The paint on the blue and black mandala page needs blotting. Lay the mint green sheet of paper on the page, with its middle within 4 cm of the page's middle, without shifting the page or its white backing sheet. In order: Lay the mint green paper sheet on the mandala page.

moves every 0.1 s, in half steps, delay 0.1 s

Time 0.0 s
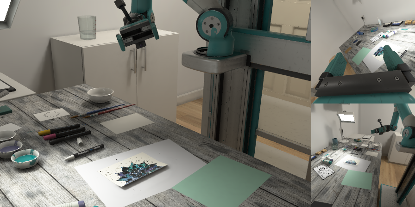C521 R488548499512507401406533491094e490483566

hold
R510510488503490515500
R528526468510474536500
R538538458513464551500
R541538463513460555500
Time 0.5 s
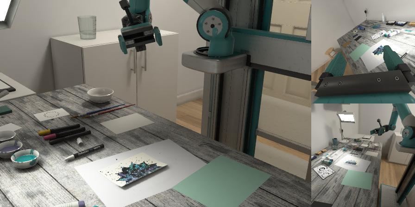C521 R492552495522514404403516480094e489482562

R538536468509460552500
R538536470507458552500
R535536472505456552500
R535534474501454551500
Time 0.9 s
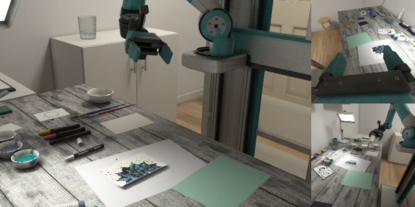C521 R501560488542533415415480451094e490479549

R530532477500454549500
R530530481498454548500
R529528483496452546500
R525528482494452546500
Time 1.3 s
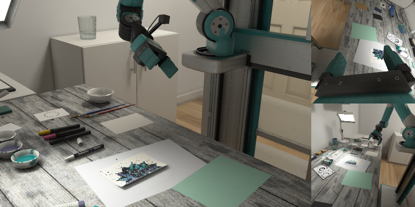C521 R508568483555552434456451425094e495475535

R524526482492450545500
R523526484490448543500
R521524483491446541500
R519522485489446539495
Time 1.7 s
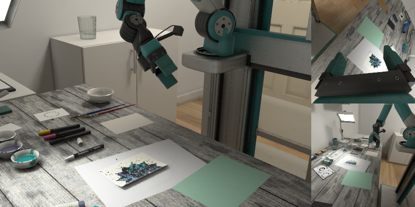C521 R513573479558564450499439421094e499473527

R517520485487446538500
R517518483487444538500
R515516482487444536500
R516516480486442534490
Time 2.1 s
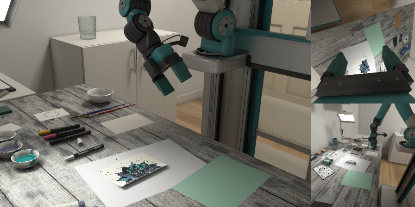C521 R517577476555577467547438437089e506471519

R514516480486442532500
R514514478486444532493
R514512478486442532500
R514510476487440530494
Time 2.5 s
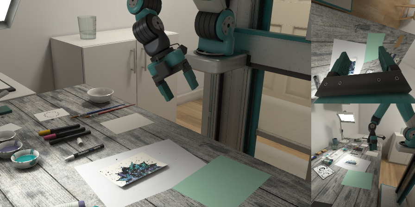C521 R520581471546586480582449472072e513470512

R515510474487438528500
R517508475487440526493
R517508473487438526500
R517506473487438526492
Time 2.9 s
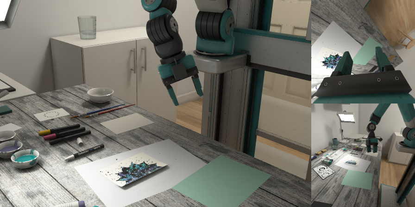C521 R524583465533594491592470524059e523469505

R517506471489438527500
R519506471490438525493
R522506469490438525500
R524506468490436525494
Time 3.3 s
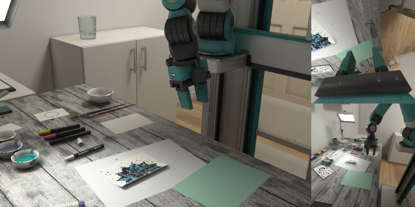C521 R528585459518598494574490567044e532469500

R526506468492438523500
R526508468492438523494
R528508468492438523500
R530508467494436523494
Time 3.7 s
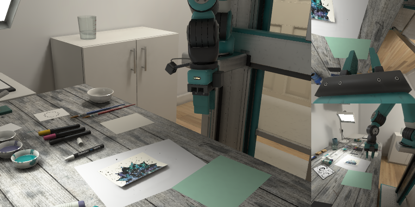C521 R534586451503600493535506594032e540470496

R532510467496438524500
R534512467495436526500
R536514468495436526500
R538518470495438526500
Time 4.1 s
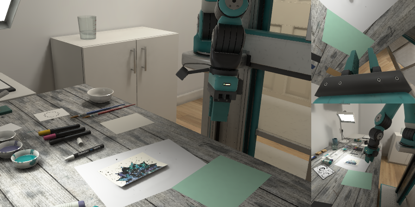C521 R540588445491599489492511599026e547472492

R539522472495438526500
R541528475497436526500
R539532476499440526500
R538536478499440526500
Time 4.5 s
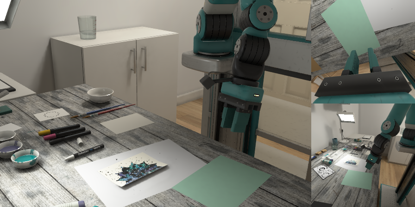C521 R549594439479596479446507584026e558476487

R529528487498458520500
R513512496499482508500
hold
R498500500
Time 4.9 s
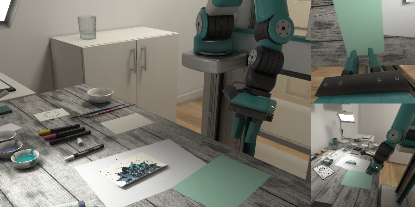C521 R554598437475593472426500567026e565481483

hold
R498522500
R498558500
R498576498
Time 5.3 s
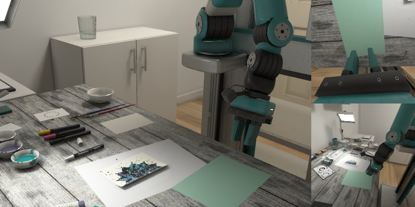C521 R554602437475593472426500567026e565483481

R500570498
R500552500
R500536502
R500522500
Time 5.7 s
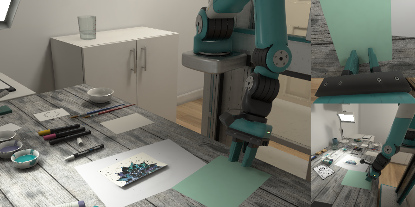C521 R554616437475593473426500568026e567494473

hold
hold
hold
R500506500500500502492
R500506500500500502490
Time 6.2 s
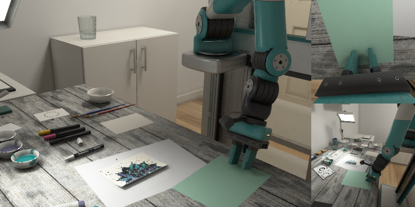C521 R554617437475593472426500568025e567496472

R500506500500500500493
R500506500500500500492
R500506500500500502495
R498506502500500502495
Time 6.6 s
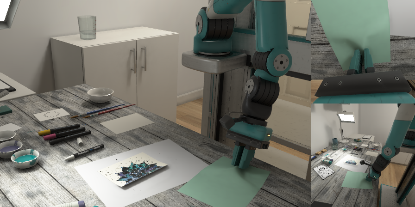C521 R554617437474592472426500567009e568496472

hold
hold
R500506500
R500504500498500502500
R500498500
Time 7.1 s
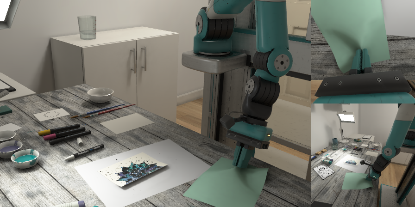C521 R554617437474592471426500567003e568496472

R500488500
R500464500
R500440500
R498420502
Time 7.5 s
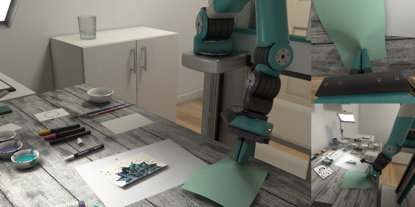C521 R554612437473592471426500567002e568493474

R491408503
R479410504
R470424507
R479456506
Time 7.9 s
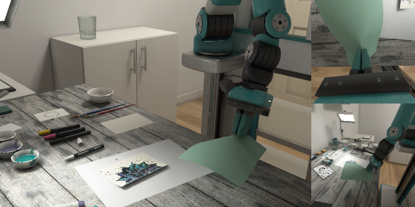C521 R551593437473592470426500567002e564479485

hold
R498500498
hold
R498500500
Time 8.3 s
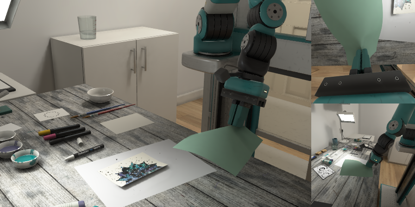C521 R549589438473592471426500567002e561475489

R469500505
R429498510
R402496513500502498500
R394494514502504498500
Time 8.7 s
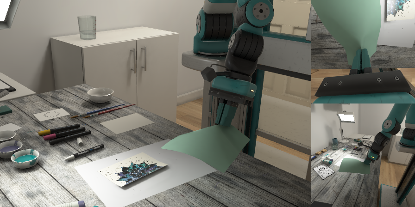C521 R536589439474592471426500568002e553474489

R394494514502504500500
R394496514500506500500
R392500515500508500500
R394504516500508500500
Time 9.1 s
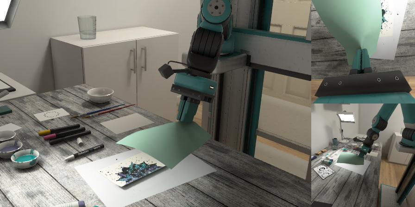C521 R512588442473592473430500571002e538474491

R410528513500506498500
R433556509502504500500
R468572509502504500500
R496574510
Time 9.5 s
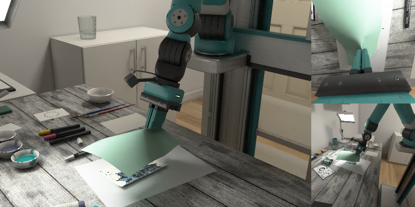C521 R498598444473593475432500574002e527481486

R512564512
R516552515
R514542513
R511536506
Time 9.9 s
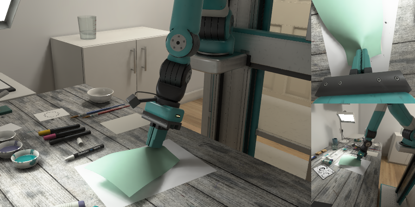C521 R500609447472593475433500574002e525488480

R506522503
hold
hold
hold
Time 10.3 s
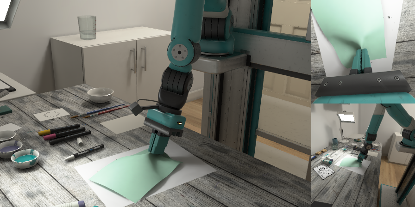C521 R501613448472593475433500574002e525492477

R500500500500500500532
hold
hold
hold
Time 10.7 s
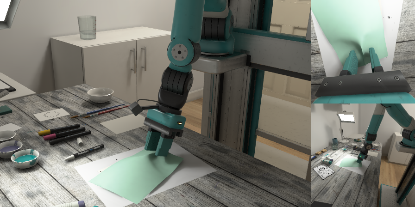C521 R501613448472593475432500574034e525492477

R500500500500500500513
R502484500
R504460503500500500528
R510434510
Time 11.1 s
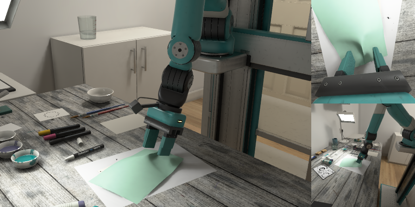C521 R501609448472593475432500574068e526488480

R519416518500500500526
R530408526
R535414533
R530438528
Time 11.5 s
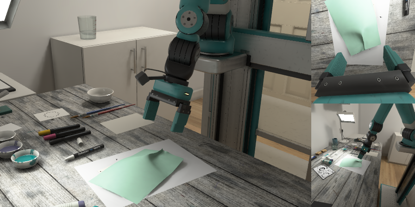C521 R506593452472593475432500574094e531476490

R514474513
hold
hold
hold
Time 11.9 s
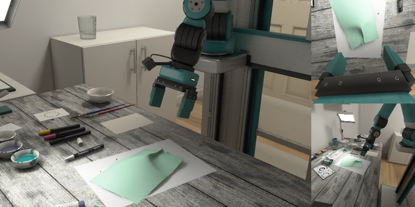C521 R509587455472593475432500574094e536470497

hold
hold
hold
hold
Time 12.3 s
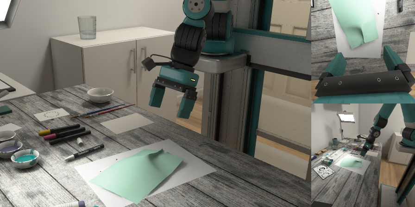C521 R509587455472593475432500574094e536470497

hold
hold
hold
hold
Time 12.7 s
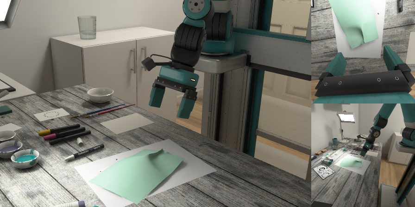C521 R509587455472593475432500574094e536470497

done
